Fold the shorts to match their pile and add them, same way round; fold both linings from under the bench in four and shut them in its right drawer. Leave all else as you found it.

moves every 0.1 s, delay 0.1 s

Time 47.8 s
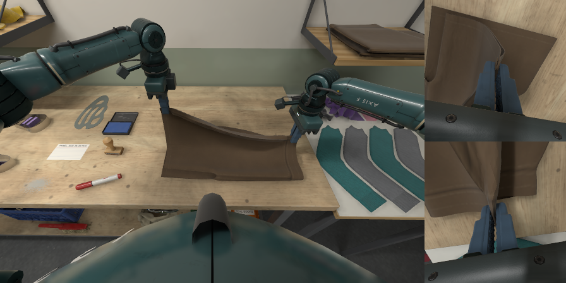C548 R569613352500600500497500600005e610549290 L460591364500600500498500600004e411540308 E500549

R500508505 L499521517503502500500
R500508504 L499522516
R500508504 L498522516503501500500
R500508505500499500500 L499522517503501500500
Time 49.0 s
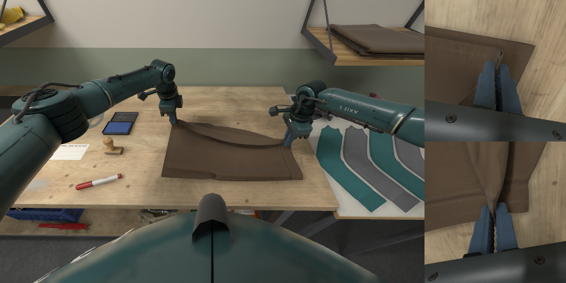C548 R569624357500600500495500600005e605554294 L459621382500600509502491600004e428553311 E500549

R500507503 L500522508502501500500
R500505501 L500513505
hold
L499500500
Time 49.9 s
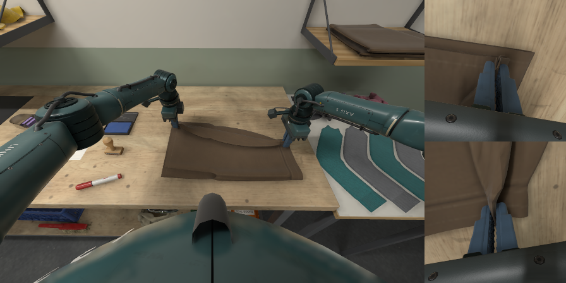C548 R569626358500600500495500600005e604555294 L459627385500599511503489599004e432556311 E500549

R500500501500500500540 L500500500500500500540
R499500500500500500540 L500500500500500500540
R499499500500500500536 L500500500500500500533
R500499500
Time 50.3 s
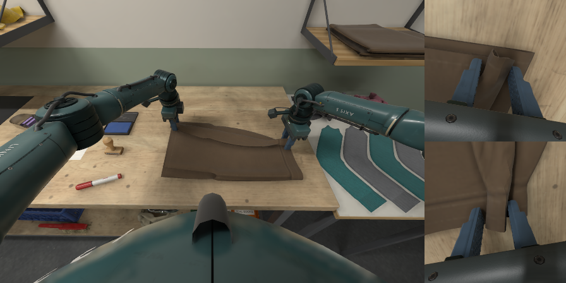C548 R569626358500600500494500600039e604555294 L459627385500599511503489599043e432556311 E500549

R500500500
hold
hold
hold
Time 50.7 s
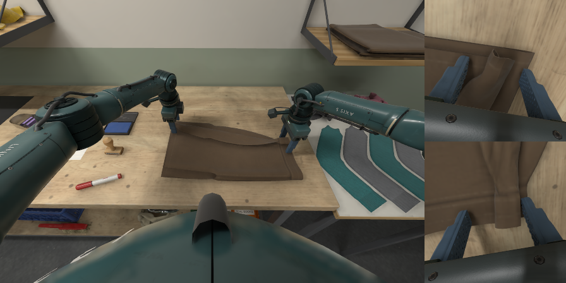C548 R569626358500600500495500600062e604555294 L459627385500599511503489599062e432556311 E500549

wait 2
R500502501 L500501501501500500500
R501503502 L499502502502500500500
R501504502 L498503502502500500500
R500504502 L498502502502500500500
R500503505 L499501503
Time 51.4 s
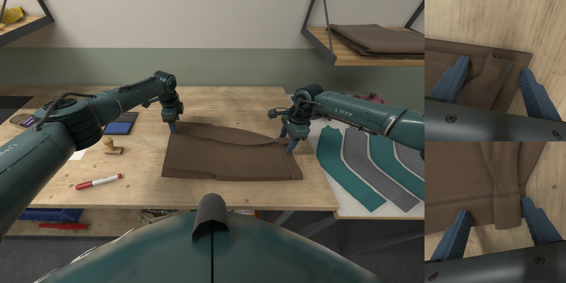C548 R569627359500600500495500600062e603555295 L458628385500599513503487599062e431557310 E500549

R500502507 L500500504
R500501508 L501500505
R500500508 L500500506
R500500508 L500500506
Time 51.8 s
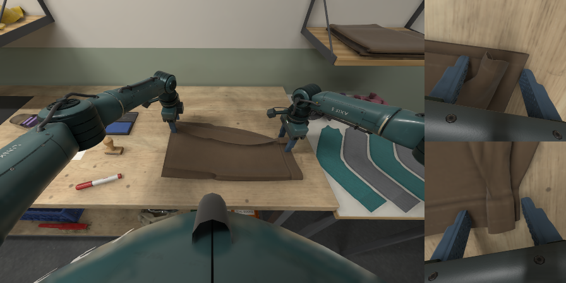C548 R569628362500600500495500600062e600556296 L458628387500599514503486599062e435557311 E500549

R500500508500500500484 L500500505501500500484
R500499505 L500499503
R499496502500500499471 L500498502500500500471
R500495500 L500497501
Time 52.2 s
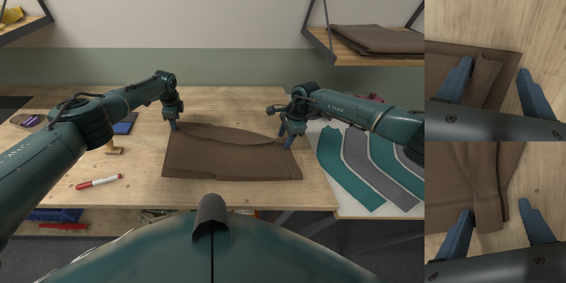C548 R569628364500600500495500600046e598556298 L458628389500599514503486599046e437557311 E500549

R500495500500500500475 L500497500500500500475
R500495500 L499497500
R500495500 L500498500
R500497500
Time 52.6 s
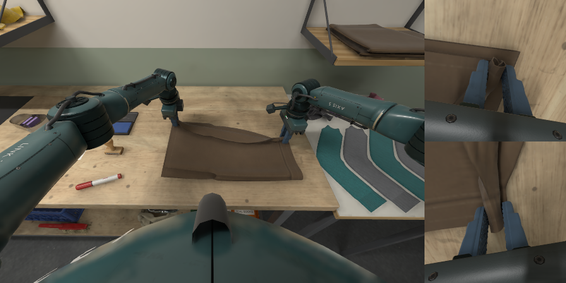C548 R569625364500600500495500600016e599555298 L458626389500599514503486599016e437556311 E500549

hold
hold
R500500500500500500492 L500500500500500500492
R500500500500500500492 L500500500500500500492
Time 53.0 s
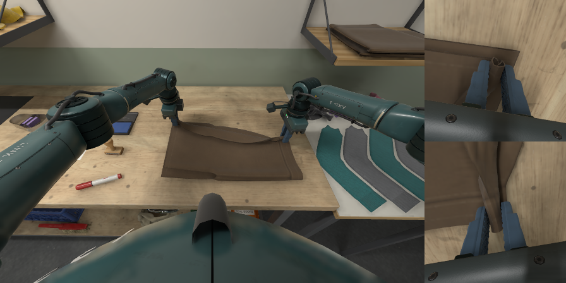C548 R569625364500600500495500600016e599555298 L458626389500599514503486599015e437556311 E500549

R500500500500500500494 L500500500500500500494
hold
hold
hold
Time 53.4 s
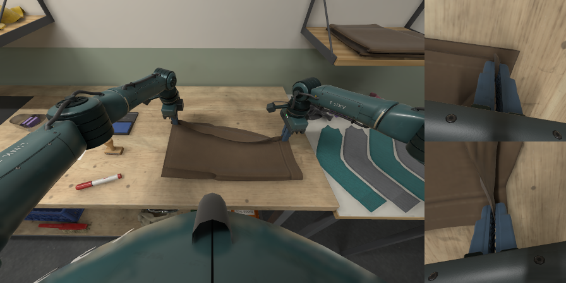C548 R569625364500600500495500600004e599555298 L458626389500599514503486599004e437556311 E500549

hold
L500500500500500500490
hold
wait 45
R500492495499500500500 L499487494497500500500
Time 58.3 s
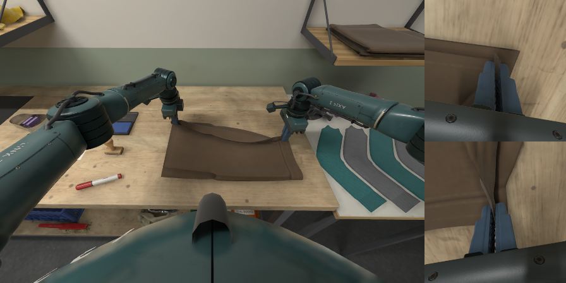C548 R569625364500600500495500600004e599555298 L458626389500599514503486599004e437556311 E500549

R500483490497501500500 L499475488495499500500
R501479488496501500500 L499469485494499500500
R501479488496501500500 L500470485493499500500e487482501
R500480489496501500500 L500470486493499500500
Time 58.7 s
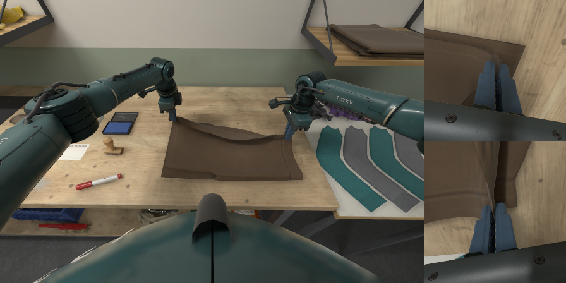C548 R569617360500600495496505600004e602551296 L458614384500600506502494600004e429550312 E500549

R500481489496501500500 L500470484493499500500
R500482486496501500500 L500471479494499500500
R500484484496500500500 L499472475495499500500
R501485484497500500500 L499473472495500500500
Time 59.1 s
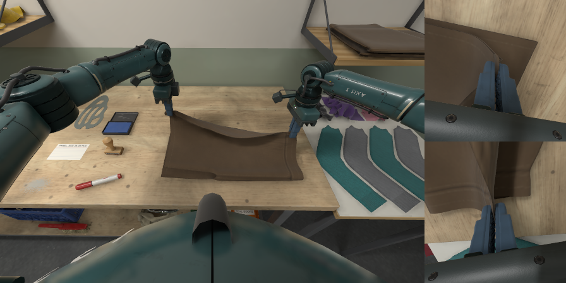C548 R569610355500600490497510599004e604549295 L458603376500600499501501600004e424545311 E500549

R500485484497501500500 L500472471494500500500
R500485484497501500500 L500473471494499500500
R500485484497501500500e505497497 L500473472495499500500e483487494
R501485483496501500500e508492493 L500473471495499500500e483486495
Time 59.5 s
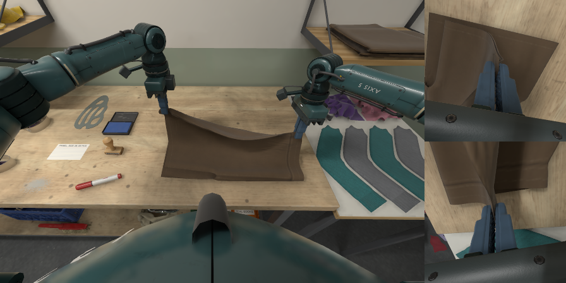C548 R569602347500599486498514599004e609546291 L458590362500600491500509600004e413539308 E500549

R500486483 L500474471495499500500
R500488482498500499500 L500479470496500500500
R500491480498500500500 L500484469497500500500
R501493479498501500500 L500487469497500500500
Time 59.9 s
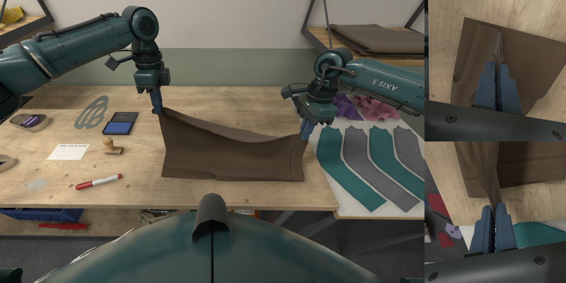C548 R569597339500598483498517598004e613543288 L458581349500599486500514599004e405536305 E500549

R500494479 L500487469497500500500e486490492
R500494479499500500500 L500487469497500500500e486485491
R500493479499500500500 L500487468e485488490
R500493479498501500500 L500487468497500499500e487492491
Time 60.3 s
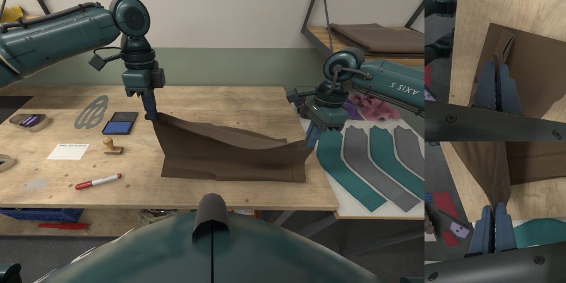C548 R569594329500598481499519598004e617542283 L458575335500599483500517599004e399531301 E500549

R500493479 L500487469e489494492
R501494480 L500488469497500500500e488488490
R500494481499500500500 L500488471e491485491
R500496488 L500492482e494491494
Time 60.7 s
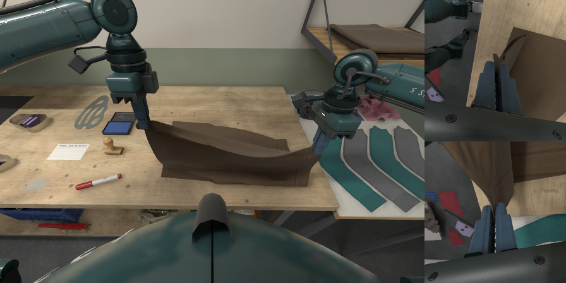C548 R569592321500598480500520598004e621541278 L458570322500598480500520598004e394527297 E500549

hold
hold
L500500501499500500500
hold
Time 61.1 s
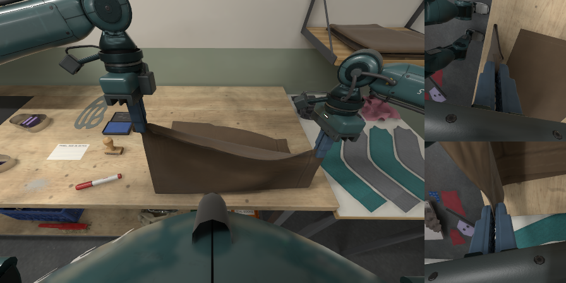C548 R569592320500598480500520598004e621541277 L458569321500598479500521598004e393526296 E500549

hold
hold
R500500500
L500500500
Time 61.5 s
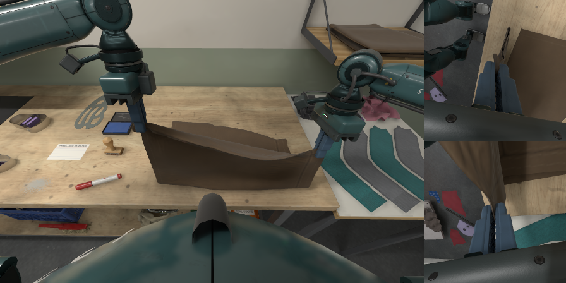C548 R569592320500598479500521598004e621541277 L458569321500598479500521598004e393526297 E500549

hold
hold
hold
R500501506498500500500 L500501508498500500500
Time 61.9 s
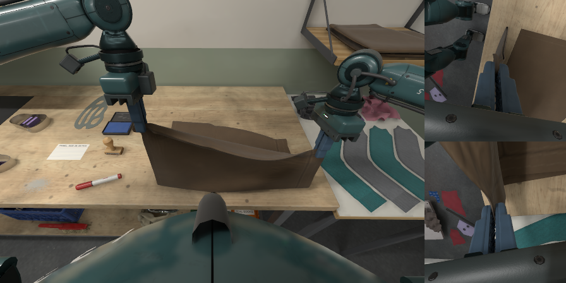C548 R569592320500598479500521598004e621541277 L458569321500598479500521598004e393526297 E500549

R499501512497500500500 L500502516497500500500
R499502516496500500500 L499503519496500500500
R499502516496500500500 L499504520497500500500
R500504515497500499500 L499507522497500500500
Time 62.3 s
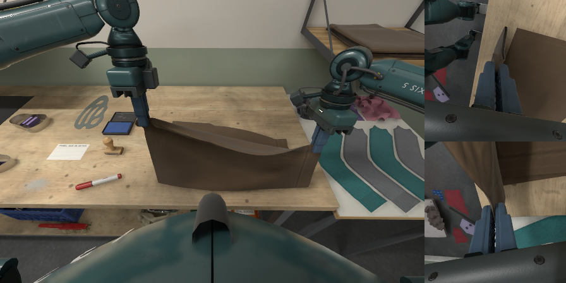C548 R569592326500597474500526597004e617542283 L458570328500597474500526597004e398528300 E500549

R500506516497500499500 L500511524496500500500
R500508517496500500500 L500514526496500500500e516497509
R499508517496500500500 L500514527497500501500e519495510
R500508517497500500500 L500512527497499501500e521501511
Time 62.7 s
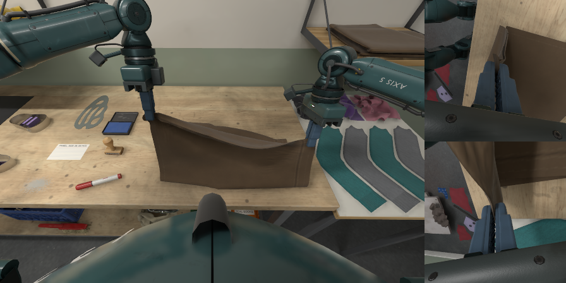C548 R569595333500595469500531595004e612543289 L458576339500595469500531595004e405528304 E500549

R500508516497500500500 L500514526497500500500e521505510
R500509515 L499516525499500500500
R500510514 L499516523502500500500
R500510513500499500500 L500516522504500500500
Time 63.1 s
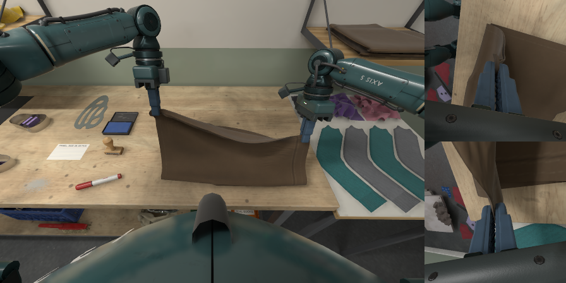C548 R569599340500594466500534594004e606545294 L458582350500594467500533594004e414530308 E500549

R500509513 L500517522504500500500
R500510513 L500517522503500500500
R500510513 L500517522503500500500
R500510512 L500517522503500500500
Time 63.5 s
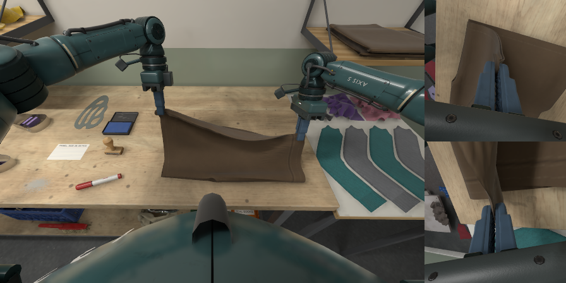C548 R569603345500594465499535594004e603546297 L458589359500596471500529596004e419533310 E500549

R500510512501499500500 L500517522504500500500
R500513512 L500521521506500500500
R500514512500499500500 L500523520508500500500
R500515512 L500525519510500500500
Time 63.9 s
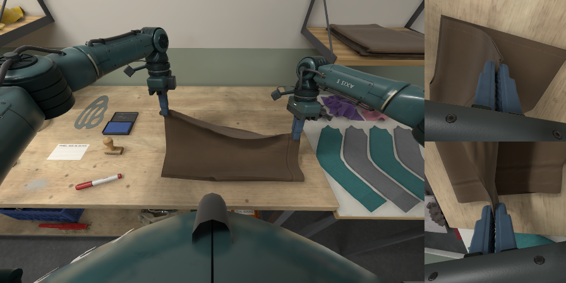C548 R569609351500594466498534594004e596549301 L458599369500598479500521598004e428539313 E500549

R499515512500499500500 L499524519510500500500
R500515511 L499524519510500500500
R500515510501499500500 L500524519509500500500
R500514508 L501524515508500500500
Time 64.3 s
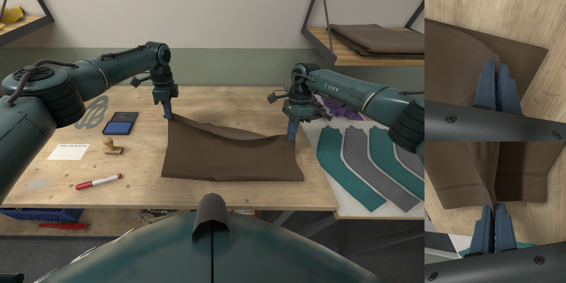C548 R569616356500594466497534594004e590552304 L457610377500600493500507600004e430544313 E500549

R500513507501500500500 L500523512508501500500
R500513506502500500500 L500523511507501500500
R500513505 L500523510506501500500
R500514505502500500500 L501523510507501500500
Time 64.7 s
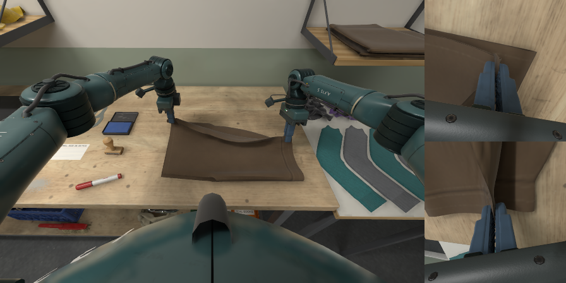C548 R569621358500595467496533594004e587553305 L457619382500600501501499600004e431548312 E500549

R500513505502500500500 L500522510507501500500
R500507503 L500513506
R500502501
hold
